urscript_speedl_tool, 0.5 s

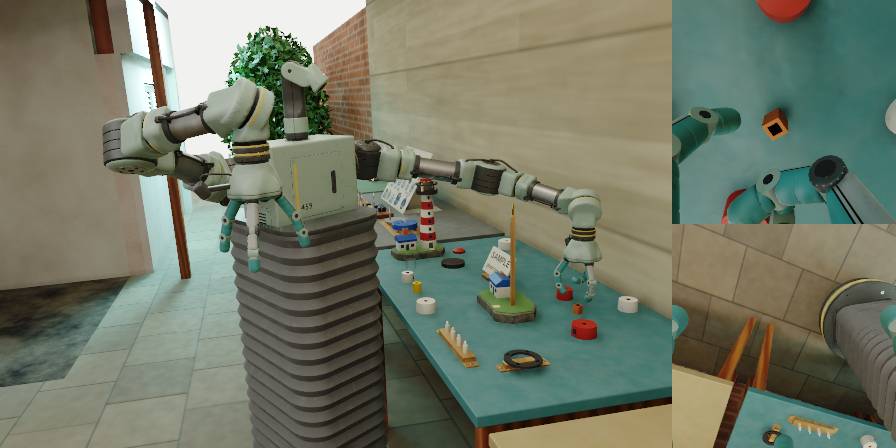R -144 252 904, 0 100 0, 0 0 100, 142, tips 0 -82 147, 71 41 147, -71 41 147. L 635 579 1433, 0 100 0, 87 0 49, 59, tips 0 -26 103, 38 -22 147, -38 -22 147. Base. Camera 643, -2 23 97, 100 7 0

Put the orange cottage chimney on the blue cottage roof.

speedl(in_tool([0.000, 0.000, 0.000, 0.00, 0.00, 0.00]), a=5) # right
rq_move(0) # right
set_thumb([0.000, 0.000, 0.000]) # right
set_index([0.000, 0.000, 0.000]) # right
set_middle([0.000, 0.000, 0.000]) # right
speedl(in_tool([0.000, 0.000, 0.000, 0.00, 0.00, 0.00]), a=5) # left
rq_move(181) # left
set_thumb([0.000, -0.002, 0.010]) # left
set_index([-0.016, 0.010, -0.001]) # left
set_middle([0.016, 0.008, 0.000]) # left
set_base([0.000, 0.000, 0.000])
